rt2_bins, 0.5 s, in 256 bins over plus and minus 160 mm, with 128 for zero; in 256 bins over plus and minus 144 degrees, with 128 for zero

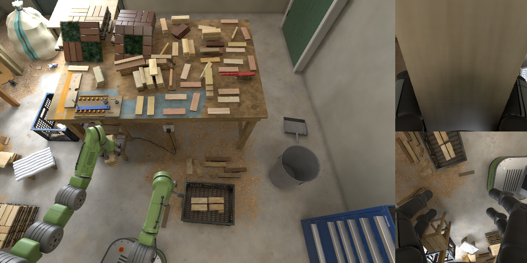R 560 -148 932, 0 0 -100, -100 0 0, 90, tips 18 -53 147, 18 53 147, -18 53 147, -18 -53 147. L 660 263 899, 0 0 -100, -58 81 0, 43, tips 18 29 145, 18 -30 146, -18 -31 146, -18 29 146. Base. Camera 412 -352 2091, 43 15 -89, 36 -93 2

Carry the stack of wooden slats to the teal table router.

0 128 128 128 128 128 128 73 128 128 128 128 128 128 128 128 128 128 128 128 128 128 128 128 128 128 197 128 128 128 128 128 128 128 128 128 128 128 128 136 144 128
